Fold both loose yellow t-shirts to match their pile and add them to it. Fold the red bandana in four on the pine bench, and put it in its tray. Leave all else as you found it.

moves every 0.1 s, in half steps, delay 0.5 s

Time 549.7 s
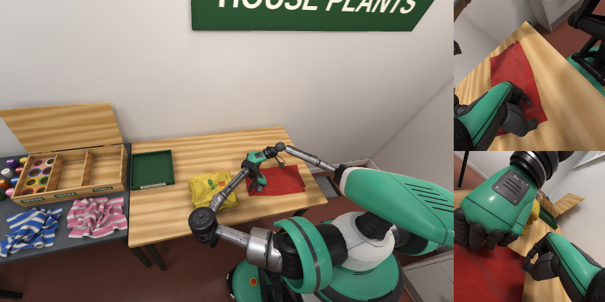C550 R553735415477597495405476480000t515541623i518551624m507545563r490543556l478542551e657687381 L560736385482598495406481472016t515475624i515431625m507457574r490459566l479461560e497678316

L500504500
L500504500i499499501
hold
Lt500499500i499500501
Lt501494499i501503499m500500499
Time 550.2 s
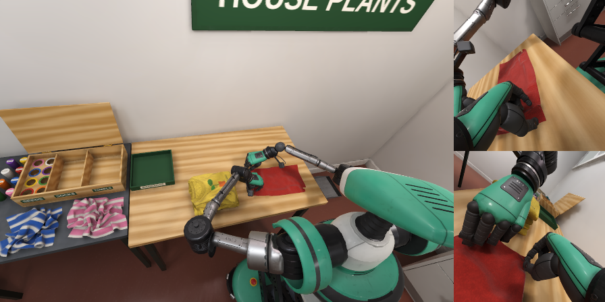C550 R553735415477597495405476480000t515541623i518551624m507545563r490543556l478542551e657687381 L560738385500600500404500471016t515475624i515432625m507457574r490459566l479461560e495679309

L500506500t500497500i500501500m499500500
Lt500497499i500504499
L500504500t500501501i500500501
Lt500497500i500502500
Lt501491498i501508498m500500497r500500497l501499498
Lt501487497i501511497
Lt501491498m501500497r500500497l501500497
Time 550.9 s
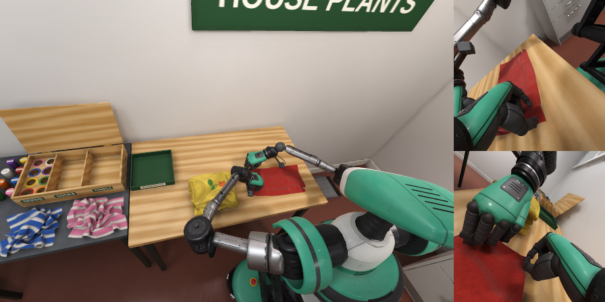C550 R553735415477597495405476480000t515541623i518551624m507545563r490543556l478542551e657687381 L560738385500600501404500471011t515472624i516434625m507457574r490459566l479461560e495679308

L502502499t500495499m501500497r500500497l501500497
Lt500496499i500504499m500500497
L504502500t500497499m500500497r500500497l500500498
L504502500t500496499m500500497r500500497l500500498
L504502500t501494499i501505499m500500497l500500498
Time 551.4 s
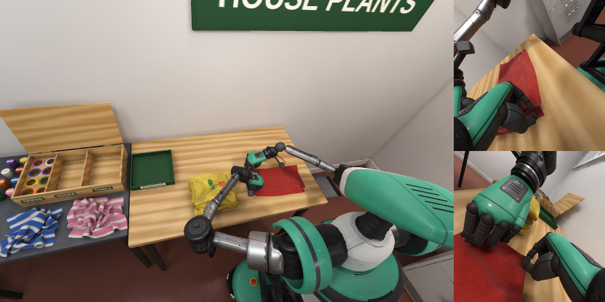C550 R553735415477597495405476480000t515541623i518551624m507545563r490543556l478542551e657687381 L560738385500600500404500471000t516463622i516442623m506457571r490459563l479460558e495679309

L504500500499500498500t501494498i501506498m500500497r500499497l500499498
L506502500t501493498m500500497l500499498
L506502500t501492498i501507498m500499498
L504502500m500499498r500499499l500499499
L505502502l500499499
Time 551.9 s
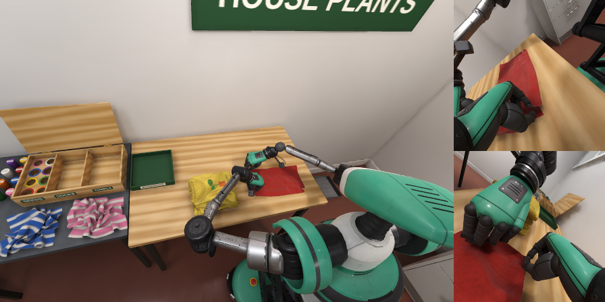C550 R553735415477597495405476480000t515541623i518551624m507545563r490543556l478542551e657687381 L561738385500600500404500471000t516461622i516445623m507457567r490460559l479461554e495679309

L505502502t501491497i501508497m500499499r499499499
Lr499499499l500499499
hold
L502502499
hold
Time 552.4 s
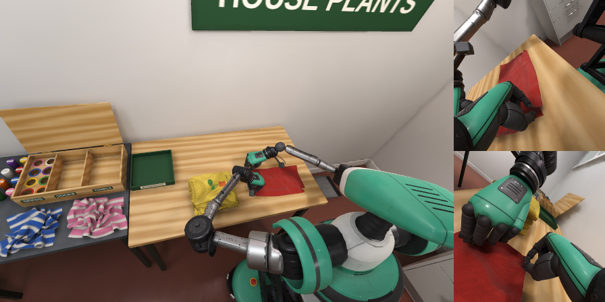C550 R553735415477597495405476480000t515541623i518551624m507545563r490543556l478542551e657687381 L562738385500600500404500471000t516461623i517445623m507456563r490458557l478459552e495680309

L504502500r500499500
hold
hold
hold
hold
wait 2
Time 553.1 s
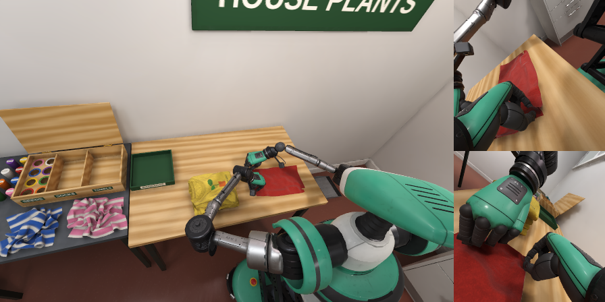C550 R553735415477597495405476480000t515541623i518551624m507545563r490543556l478542551e657687381 L563738385500600500404500471000t516460623i516445623m507455563r490457556l478458551e496680310

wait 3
R500496500 L502496499
R502490499501500497500 L502490499
R503484501500500496500 L502482499
R504480500500500496500 L503478501
R504480500500500496500 L503474501e497486503
R504480500500500496500 L504472500
R504478500500500496500 L504470500
R504478500500500496500 L504472500
R504476500502500495500 L503472501
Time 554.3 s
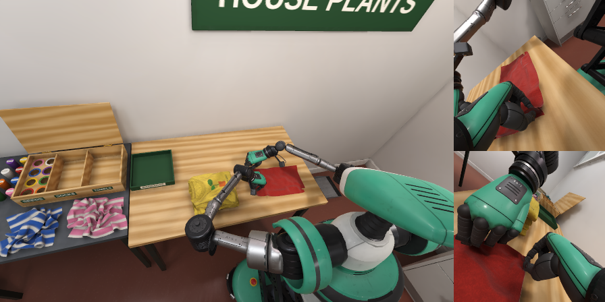C550 R553733415479598496405478480000t515541623i518551624m507545563r490543556l478542551e657686382 L563736385500600500404500471000t516460623i516445623m507455563r490457556l478458551e496680310

R504478500e504480509 L503472501
R504478500500500496500 L504474499
R504480500500500496500 L504476500
R502484499 L504480499
R502488499501498497500 L503482501
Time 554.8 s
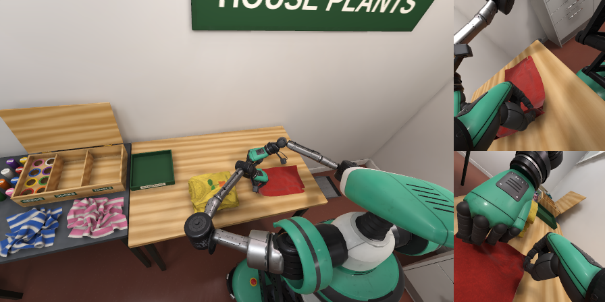C550 R555728415482598496404482480000t515541623i518551624m507545563r490543556l478542551e658683383 L564729386500600500404500471000t516460623i516445623m507455563r490457556l478458551e495677311

R503492501
R500496500499500498500 L500496500
hold
hold
hold
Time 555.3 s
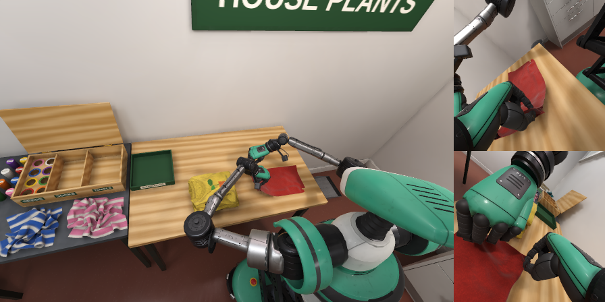C550 R556723415485599497403485480000t515541623i518552624m507545563r490543556l478542551e658679385 L565723386500600500404500471000t516460623i516445623m507455563r490457556l478458551e495675311

R505478502 L504478500
R510456503 L508456503
R512442504 L510444504
R512446502 L512446502
R510448503 L511446500
R510448503 L510448503
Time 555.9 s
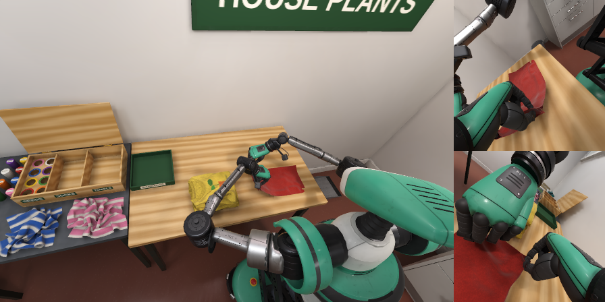C550 R556722415487599497403486479000t515541623i518552624m507545563r490543556l478542551e658678385 L565722386500600500404500471000t516460623i516445623m507455563r490457556l478458551e495675312

R510448503 L508450503
R510450503 L508450503
R509454501e507474508 L509450501e501480513
R506454500 L506454500
R507454501 L504456500
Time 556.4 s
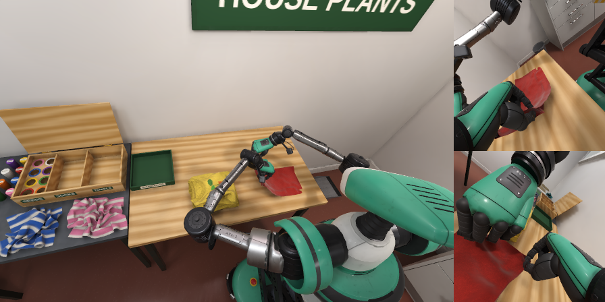C550 R558710416487599497403486479000t515541623i518552624m507545563r490543556l478542551e661673386 L567710386500600500404500471000t516460623i516445623m507455563r490457556l478458551e495672314

R504456500 L504456500
R504458500 L504458500
R502460499 L504460500
R500462500 L502462499
R500462500 L500462500
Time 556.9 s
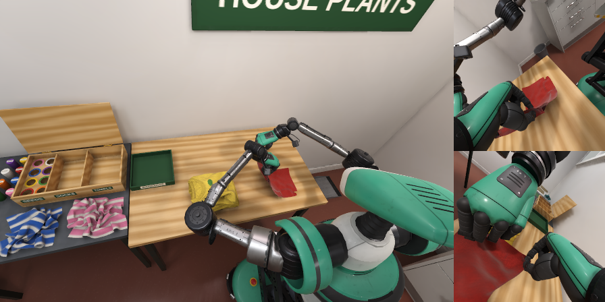C550 R560698417487599497403486480000t515541623i518552624m507545563r490543556l478542551e662667388 L569698387500600500404500471000t516460623i516445623m507455563r490457556l478458551e495668318

R500462500 L500462500
R500464500 L500462500
R500464500 L500464500
R499466498 L500466500
R499466498 L502466499
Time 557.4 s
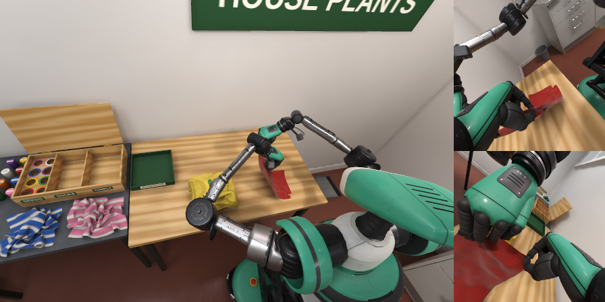C550 R561688417487599497403486480000t515541623i518552624m507545563r490543556l478542551e662663389 L569688387500600500404500471000t516460623i516445623m507455563r490457556l478458551e496665321

R499466498 L500466500
R500466500e498476501 L500466500e500482504
R500468500 L499468498
R500468500 L499468498
R499470498 L500468500
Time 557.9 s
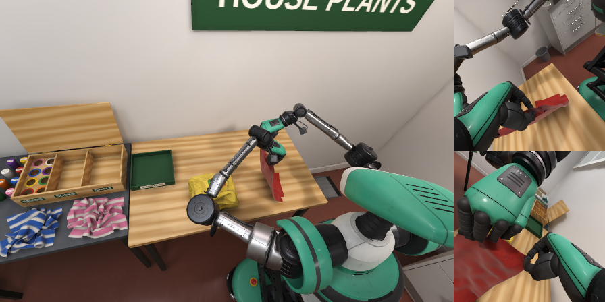C550 R561679417487599497403486480000t515541623i518552624m507545563r490543556l478542551e660659389 L569678387500600500404500471000t516460623i516445623m507455563r490457556l478458551e497662323

R499470498 L500470500
R499470498 L499472498
R499470498 L499472498
R499474498 L499472498
R498474501 L499474498
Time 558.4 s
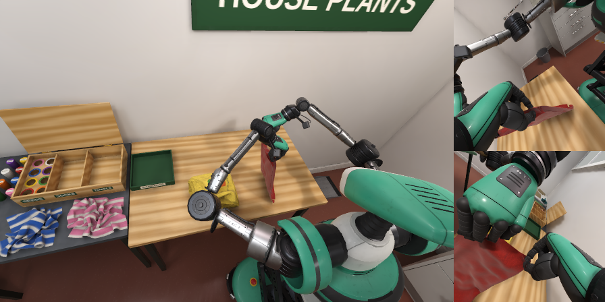C550 R561670417487599497403486480000t515541623i518552624m507545563r490543556l478542551e659654389 L569670387500600500404500471000t516460623i516445623m507455563r490457556l478458551e497658325

R498474501 L499474498
R497476499 L497476499
R499478496 L497478499
R499478498 L497480499
R497480499 L499480498
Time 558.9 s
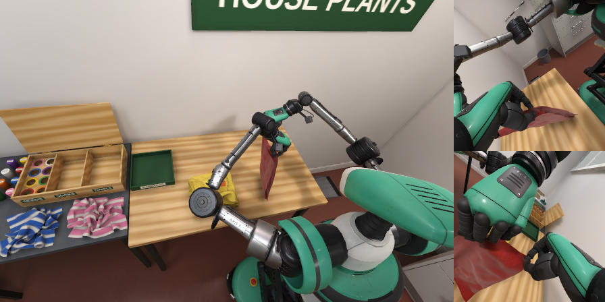C550 R561663417487599497403486480000t515541623i518552624m507545563r490543556l478542551e657650389 L569663387500600500404500471000t516460623i516445623m507455563r490457556l478458551e498656327

R497488499
L500494500
hold
hold
hold
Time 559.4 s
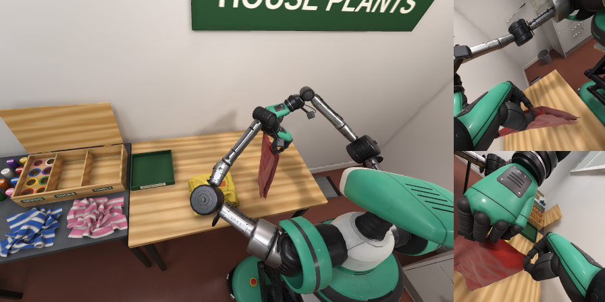C550 R560657417487599497403486480000t515541623i518552624m507545563r490543556l478542551e655647388 L568657387500600500404500471000t516460623i516445623m507455563r490457556l478458551e499653328

hold
hold
hold
hold
hold
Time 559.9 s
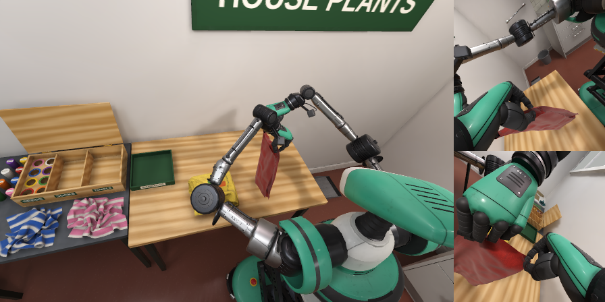C550 R560656417487599497403486480000t515541623i518552624m507545563r490543556l478542551e654646388 L568656387499600500404499471000t516460623i516445623m507455563r490457556l478458551e500653329

hold
R494490500 L493500499
R487480499 L485500500
R481474497 L480500499
R482478499 L482498499
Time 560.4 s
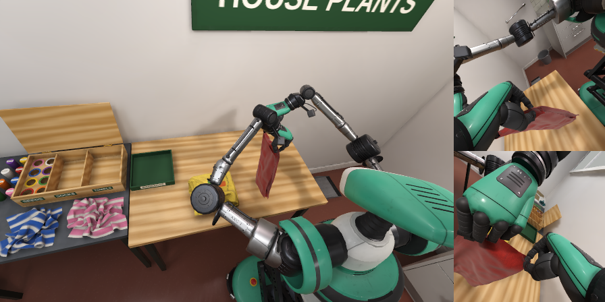C550 R560656417487599497403486480000t515541623i518552624m507545563r490543556l478542551e654646388 L568656387499600500404499471000t516460623i516445623m507455563r490457556l478458551e500653329

R485484500 L485498500
R488488498 L487500501
R491490499 L491500499
R491494499 L493500499
R493498499 L495500498
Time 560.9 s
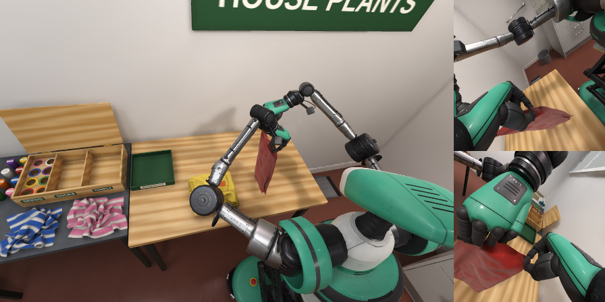C550 R557652417487599497403486479000t515541623i518552624m507545563r490543556l478542551e651644387 L565656387500600500404500471000t516460623i516445623m507455563r490457556l478458551e499653328

R495502498 L495504498
R497504499 L497504497
R497506499 L497506499
R500510500 L500510500
R504514500 L504514500
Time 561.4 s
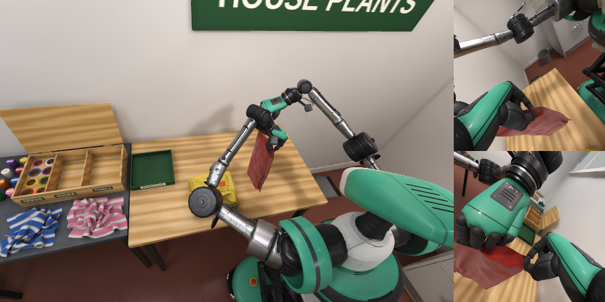C550 R554650417487599497403486479000t515541623i518552624m507545563r490543556l478542551e647641385 L563656387499600500404500471000t516460623i516445623m507455563r490457556l478458551e498653327

R510518503 L509516501
R512520504 L512520504e499502496
R514522503 L515522505
R517522504 L517524504
R519524505 L519526503
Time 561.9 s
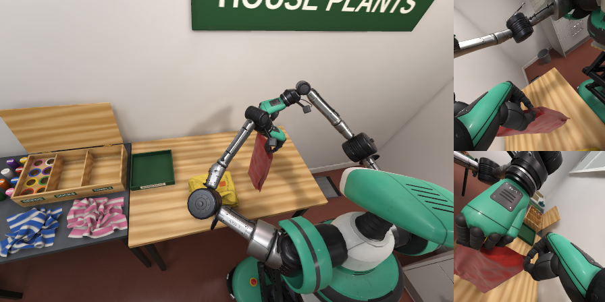C550 R554652416487599497403486479000t515541623i518552624m507545563r490543556l478542551e646642385 L562658386500600500404500471000t516460623i516445623m507455563r490457556l478458551e498654326

R521524504e527512508 L519524505
R524524506 L522522506
R526522507 L526522507
R529520508 L531522507
R533522508 L533522508
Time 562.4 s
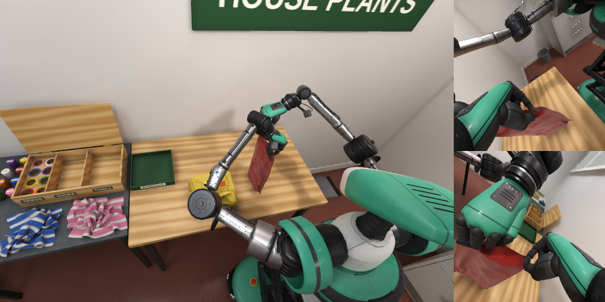C550 R557657417487599497403486479000t515541623i518552624m507545563r490543556l478542551e651646387 L565664387499600500404499471000t516460623i516445623m507455563r490457556l478458551e498655325

R537522511 L537522511
R539522510 L539522510
R539522510 L539524510
R536524509 L536524509
R533524508 L533524508
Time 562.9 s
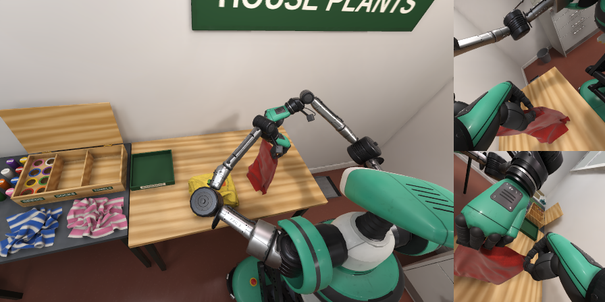C550 R563663419487599497403486480000t515541623i518552624m507545563r490543556l478542551e658650389 L572669389499600500404499471000t516460623i516445623m507455563r490457556l478458551e499658328

R532524509 L532524509
R531524507 L531524507
R532524509 L532524509e508504510
R531526507 L529524508
R529526508 L529526508
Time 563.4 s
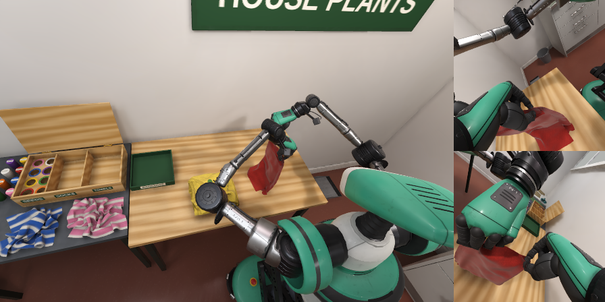C550 R573669422486599497403486480000t515541623i518552624m507545563r490543556l478542551e667655390 L581675392500600500404499471000t516460623i516445623m507455563r490457556l478458551e503660333

R529526508 L529526508
R529526508e526510496 L529526508
R529526508e528508495 L529526508
R528526506 L529528508
R529526508 L529528508
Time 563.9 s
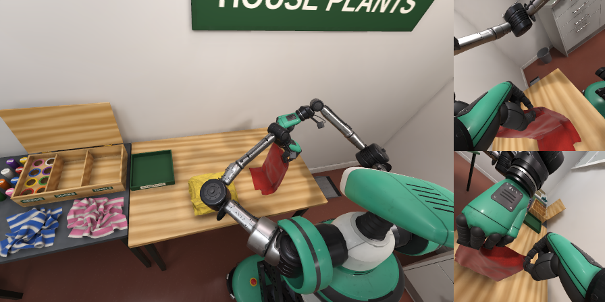C550 R581676424486599497403486480000t515541623i518552624m507545563r490543556l478542551e674659389 L589682394500600500404500471000t516460623i516445623m507455563r490457556l478458551e506662337

R527526508 L526526507
R526528507 L526528507
R524526506 L524526506
R517518504 L517516504
hold
